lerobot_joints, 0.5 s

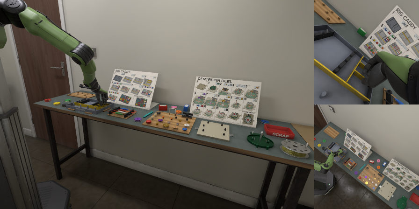R joints -38 53 94 -36 76, 281 -515 40, -1 -9 -100, 81 -58 4, 13, tips 15 33 125, 24 61 126, 6 61 126, -10 40 66. Torso joints 846. Base. Camera -987 -536 455, 90 -30 -32, -30 -95 3
{"j1.pos": -37.9, "j2.pos": 53.2, "j3.pos": 94.2, "j4.pos": -35.9, "j5.pos": 75.8, "grip.pos": 14, "thumb_x.pos": 15.1, "thumb_y.pos": 32.7, "thumb_z.pos": 124.7, "index_x.pos": 23.9, "index_y.pos": 60.6, "index_z.pos": 125.8, "middle_x.pos": 6.0, "middle_y.pos": 61.3, "middle_z.pos": 125.7, "ring_x.pos": -10.0, "ring_y.pos": 40.2, "ring_z.pos": 66.0, "t1.pos": 846.1, "forward.pos": 0.0, "left.pos": 0.0, "turn_left.pos": 0.0}

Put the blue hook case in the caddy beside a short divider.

{"j1.pos": -37.9, "j2.pos": 52.2, "j3.pos": 110.9, "j4.pos": -64.1, "j5.pos": 76.1, "grip.pos": 70, "thumb_x.pos": 15.0, "thumb_y.pos": 2.1, "thumb_z.pos": 124.3, "index_x.pos": 23.9, "index_y.pos": 89.4, "index_z.pos": 125.4, "middle_x.pos": 6.1, "middle_y.pos": 89.4, "middle_z.pos": 125.3, "ring_x.pos": -9.9, "ring_y.pos": 40.0, "ring_z.pos": 65.7, "t1.pos": 846.0, "forward.pos": 0.0, "left.pos": 0.0, "turn_left.pos": 0.0}
